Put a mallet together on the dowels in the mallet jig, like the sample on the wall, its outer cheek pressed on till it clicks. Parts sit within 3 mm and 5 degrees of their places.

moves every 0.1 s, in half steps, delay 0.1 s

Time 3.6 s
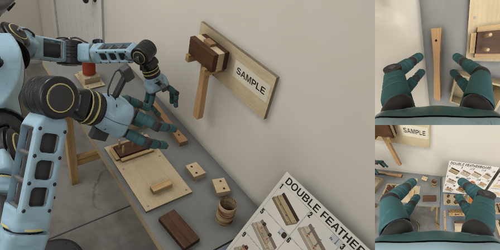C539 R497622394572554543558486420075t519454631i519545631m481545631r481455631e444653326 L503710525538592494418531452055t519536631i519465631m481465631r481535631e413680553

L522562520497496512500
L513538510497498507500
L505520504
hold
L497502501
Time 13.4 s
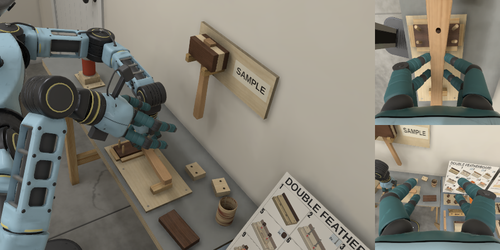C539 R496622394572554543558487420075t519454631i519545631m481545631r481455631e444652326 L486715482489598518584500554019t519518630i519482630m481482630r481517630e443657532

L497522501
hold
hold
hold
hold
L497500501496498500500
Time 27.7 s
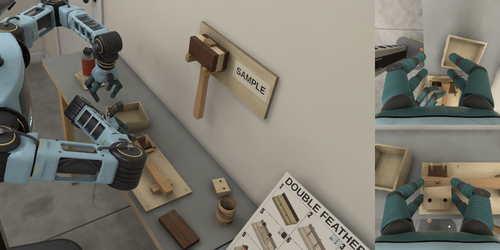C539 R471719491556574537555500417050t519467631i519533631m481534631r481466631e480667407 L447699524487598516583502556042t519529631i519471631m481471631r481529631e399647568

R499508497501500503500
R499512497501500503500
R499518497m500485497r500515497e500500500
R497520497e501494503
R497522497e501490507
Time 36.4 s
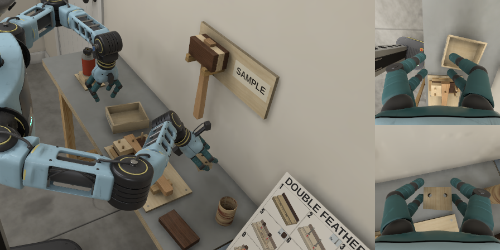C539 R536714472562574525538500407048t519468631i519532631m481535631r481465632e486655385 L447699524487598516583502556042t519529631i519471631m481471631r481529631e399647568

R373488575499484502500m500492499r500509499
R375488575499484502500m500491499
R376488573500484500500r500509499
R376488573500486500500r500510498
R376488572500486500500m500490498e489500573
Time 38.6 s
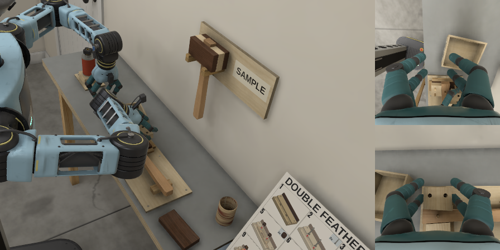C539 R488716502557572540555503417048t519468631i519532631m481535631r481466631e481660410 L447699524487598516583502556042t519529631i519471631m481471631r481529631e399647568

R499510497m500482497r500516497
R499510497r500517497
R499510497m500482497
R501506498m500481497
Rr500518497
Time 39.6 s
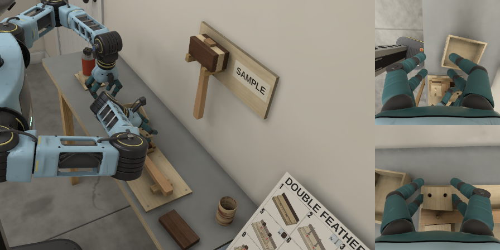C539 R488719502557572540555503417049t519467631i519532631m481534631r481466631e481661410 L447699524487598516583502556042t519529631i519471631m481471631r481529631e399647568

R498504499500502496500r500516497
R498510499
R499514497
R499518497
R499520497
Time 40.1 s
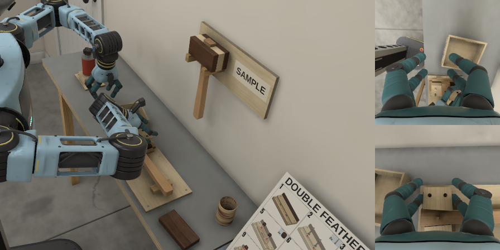C539 R488720502558571539555501416053t519465631i519535631m481534631r481465631e481662411 L447699524487598516583502556042t519529631i519471631m481471631r481529631e399647568

R499522497
R499520497m500484496
R499516497
R499512497
R499508497m500484497
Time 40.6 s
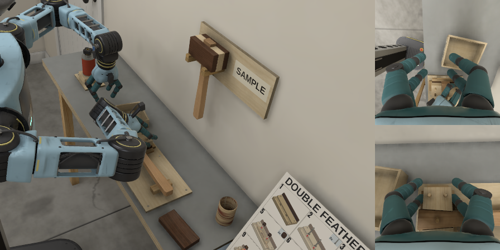C539 R488725502558571539555501416053t519465631i519535631m481534631r481465631e480664411 L447699524487598516583502556042t519529631i519471631m481471631r481529631e399647568

Rr500515497
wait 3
Rt500494500i500506500m500490499r500509498
Rt500492500i500508500m500494499r500506499
Ri500508500m500496500r500504499
Rm500498500r500503500
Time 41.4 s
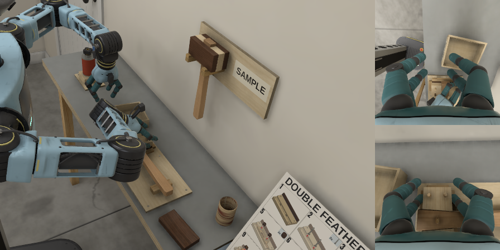C539 R488725502559571539555501416064t519459631i519540631m481535631r481465631e480664411 L447699524487598516583502556042t519529631i519471631m481471631r481529631e399647568

Rm500499500r500502500
Ri500501500m500500501r500501500
Rm500502500r500499500
Rm500503500r500498500
Rm500503500r500497500
Rm500505500r500496500
Rm500505500r500495500
hold
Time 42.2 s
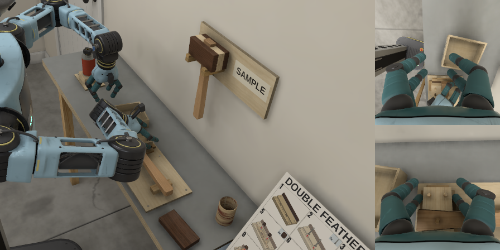C539 R488725502558571539555501416069t519457631i519543631m481541631r481460631e480664411 L447699524487598516583502556042t519529631i519471631m481471631r481529631e399647568

Rr500497500
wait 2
R499478497t500497500i500503500m500504500r500496500
R500454496
R503426488500506500500m500503500
R506412476500512500500
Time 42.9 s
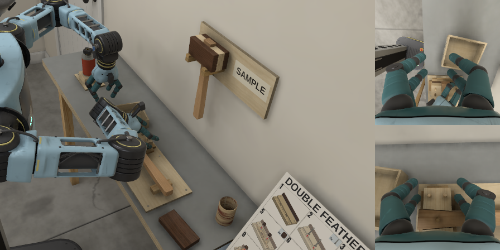C539 R488721502559571539554501416074t519455631i519545631m481545631r481455631e481662411 L447699524487598516583502556042t519529631i519471631m481471631r481529631e399647568

R513430453500524500500
R521456431500536500500
R527480416500544500500
R530492408497548501500
R531498407497548501500e507496473
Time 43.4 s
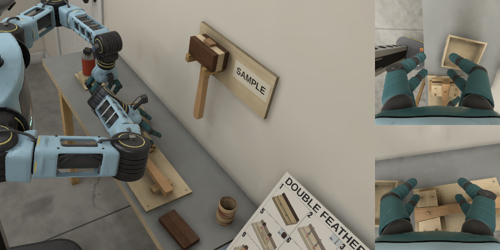C539 R491711493564571529540502408075t519454631i519546631m481546631r481454631e483658406 L447699524487598516583502556042t519529631i519471631m481471631r481529631e399647568

R531500407497550501500e509480473
R531500407500550500500e511464474
R529500406499550502500e509462478
R531500405499550502500e508472471
R531500405497550501500e507468473
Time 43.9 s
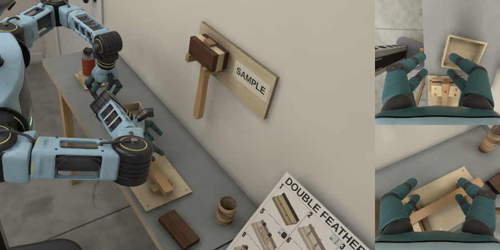C539 R498711474569572506507502400075t519454631i519546631m481546631r481454631e485654400 L447699524487598516583502556042t519529631i519471631m481471631r481529631e399647568

R532500403497550501500e506480466
R532500403497550501500e505476467
R531500405499550502500e504474465
R531500405499550502500e503480462
R531500405499550502500e501492461
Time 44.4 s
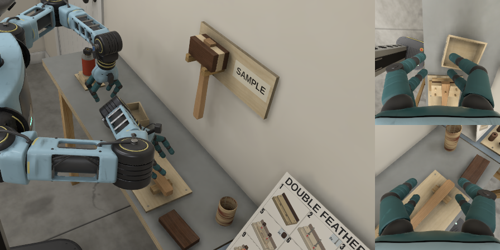C539 R504711454566573483474501404075t519454631i519546631m481546631r481454631e486649393 L447699524487598516583502556042t519529631i519471631m481471631r481529631e399647568

R531500405499550502500e501488457
R533500406499550502500e500480459
R533500406499550502500e499484456
R533500406499550502500e497492455
R531504407499548502500e496488459 Le503504499
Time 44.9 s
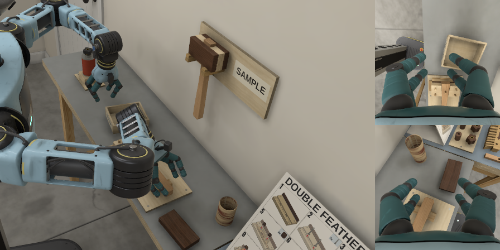C539 R512711433554574459440500420075t519454631i519546631m481546631r481454631e486645382 L447699524487598516583502556042t519529631i519471631m481471631r481529631e399647568

R533520412500540500500e495486465
R533538423500530500500 Le502496501
R529548441500518500500
R522548459
R512534477
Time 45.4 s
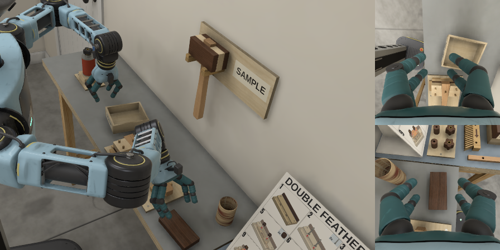C539 R518716418543574448423500436075t519454631i519546631m481546631r481454631e485645377 L447699524487598516583502556042t519529631i519471631m481471631r481529631e399647568

hold
hold
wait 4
R498500499
R497500501
hold
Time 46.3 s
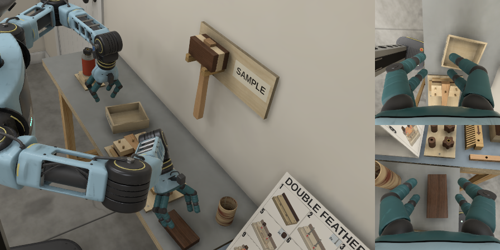C539 R519721415542574448422500437075t519454631i519546631m481546631r481454631e485646376 L447699524487598516583502556042t519529631i519471631m481471631r481529631e399647568

hold
hold
R503516493t500501500i500499500m500499500r500502500
R507532488t500505500i500493500m500493500r500507500
R511546485t500501500i500499500m500499500r500501500
R508550486
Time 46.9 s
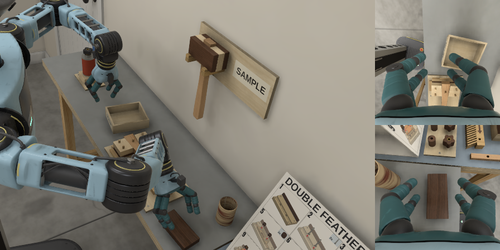C539 R520724415542574448422500437070t519457631i519543631m481543631r481457631e485649376 L447699524487598516583502556042t519529631i519471631m481471631r481529631e399647568

R504548491t500499500i500502500m500502500r500498500
R500542494
R499530497
hold
hold
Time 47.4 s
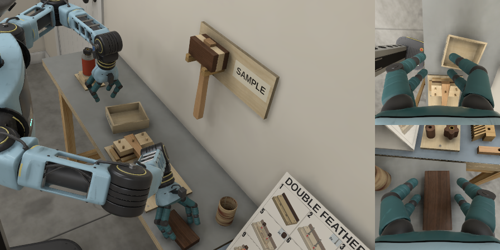C539 R521732413542574448422500437072t519456631i519544631m481544631r481456631e485652378 L447699524487598516583502556042t519529631i519471631m481471631r481529631e399647568

hold
hold
Rt500506500i500494500m500494500r500506500
Rt500503500i500496500m500496500r500505500
Rt500513499i500481498m500481498r500520498
Rt500505500i500495500m500495500r500505500
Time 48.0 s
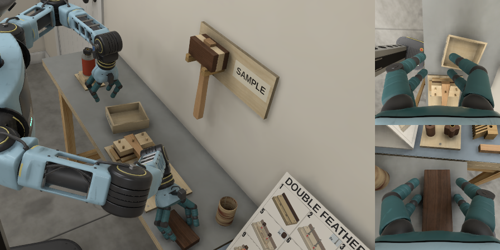C539 R521733413542574448422500437064t519460631i519540631m481540631r481460631e485653378 L447699524487598516583502556042t519529631i519471631m481471631r481529631e399647568

Rt500505500i500495500m500495500r500505500
Rt500505500i500492499m500488499r500511499
Rt500515497i500477494m500474494r500526494
Rt500519495i500471491m500468491r500532491
R499496497t500497501i500507501m500498500r500502500
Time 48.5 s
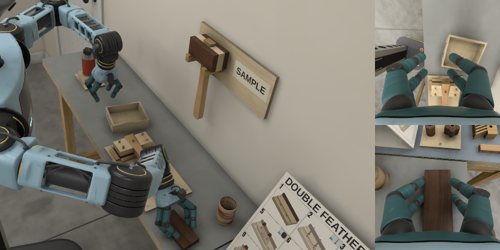C539 R521733413542574448422500437039t519471630i519526630m481535631r481466631e485653378 L447699524487598516583502556042t519529631i519471631m481471631r481529631e399647568

R498478499m500498500
R498454499t500487503m500497500r500502500
R495424507500498500500i500510502r500504500
R489406517500492500500m500495500
R477418540500480500500m500494500r500505500
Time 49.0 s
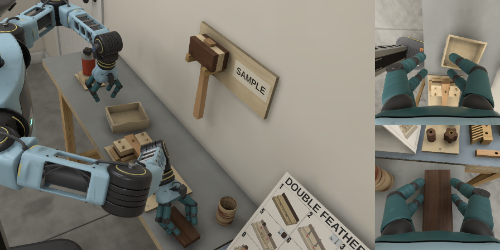C539 R521725414543574448423500436048t519468631i519532631m481536631r481465631e485648375 L447699524487598516583502556042t519529631i519471631m481471631r481529631e399647568

R465444563500468500500m500494499r500506500
R455468581500458500500m500493499
R449482589500454500500r500507499e507484546
R449490591500452500500m500493499r500508499
R449492591500452500500m500492499
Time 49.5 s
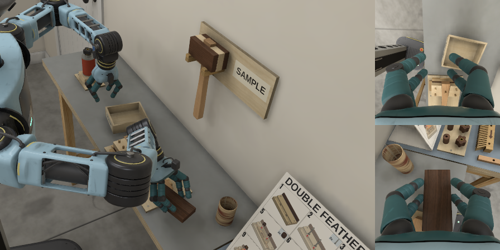C539 R515716426553574459438500421049t519467631i519532631m481535631r481464632e486644379 L447699524487598516583502556042t519529631i519471631m481471631r481529631e399646568

R449492591500452500500r500509499
R449492591500452500500
R449492591500452500500m500491499r500510499
R449492591500452500500
R449492591502452501500m500490499r500511498
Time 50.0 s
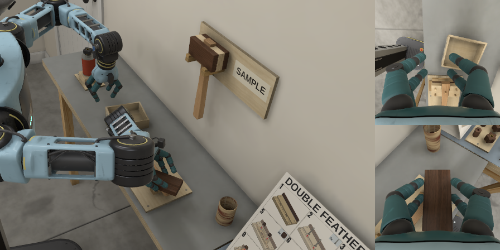C539 R504714448564574480471500404049t519467631i519532631m481535631r481465632e486642392 L447699524487598516583502556042t519529631i519471631m481471631r481529631e399646568

R451492590502450501500
R451492590502450501500m500489498r500511498
R449492589500450500500r500511498
R449492589500452500500m500488498r500512498
R449492589502452501500m500488498
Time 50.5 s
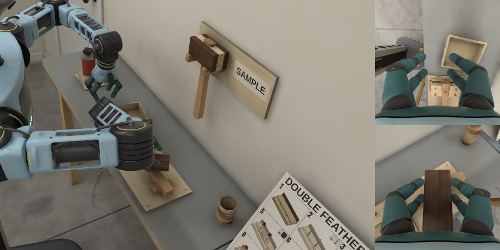C539 R494713467567574503505499400049t519467631i519532631m481535631r481465631e485641402 L447699524487598516583502556042t519529631i519471631m481471631r481529631e399646568

R451492590502452501500
R452492588502452501500m500487498r500513498
R452492588502452501500
R455492585502454501500m500486498r500514498
R461498572500460500500
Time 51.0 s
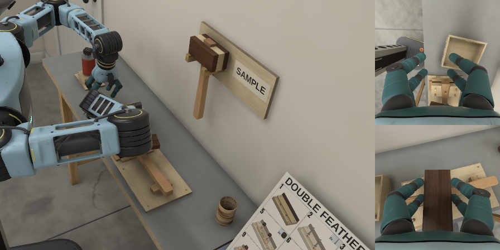C539 R484711487562574525538500407049t519467631i519532631m481535631r481465631e482641411 L447699524487598516583502556042t519529631i519471631m481471631r481529631e399646568

R469506558500468500500m500485498
R479522535502478501500r500515497e491504522
R489532517502488501500m500485497e494510515
R496526505m500484497e497510507
R498514499r500516497e499508502
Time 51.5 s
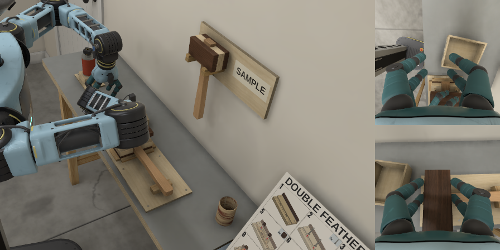C539 R479715497557574536554500416049t519467631i519532631m481535631r481466631e481642416 L447699524487598516583502556042t519529631i519471631m481471631r481529631e399647568

Re503506499
Rm500483497 Le500500500
Rr500517497
hold
Rm500482497r500518497
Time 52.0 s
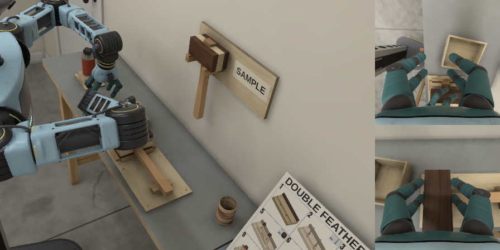C539 R479716497556574536554500416049t519467631i519532631m481535631r481466631e481643416 L447699524487598516583502556042t519529631i519471631m481471631r481529631e399647568

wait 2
Rm500481496
R500498496r500519496
Rm500480496
hold
Rr500520496
Rm500479496
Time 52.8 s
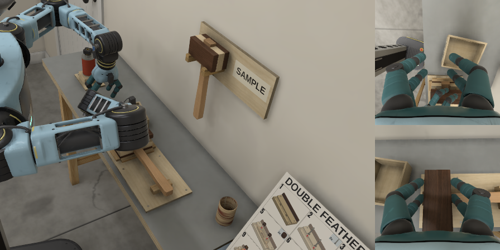C539 R479716497556574536554500416049t519467631i519532631m481534631r481466631e481643415 L447699524487598516583502556042t519529631i519471631m481471631r481529631e399647568

hold
Rr500521496
hold
R498498499502498501500m500478495
R497502501r500522495
R498504499
R496508498m500477495
R497510497r500523495
R497512497
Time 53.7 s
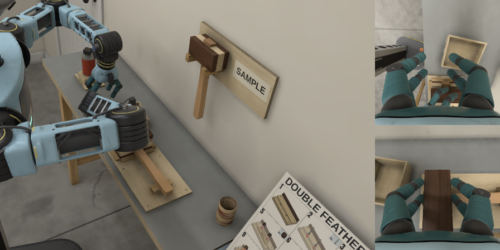C539 R479717497556574537555501416049t519467631i519532631m481534631r481466631e481644415 L447699524487598516583502556042t519529631i519471631m481471631r481529631e399647568

R499514497
R499512497m500476495r500524495
hold
Rm500476494
Rm500475494r500525495
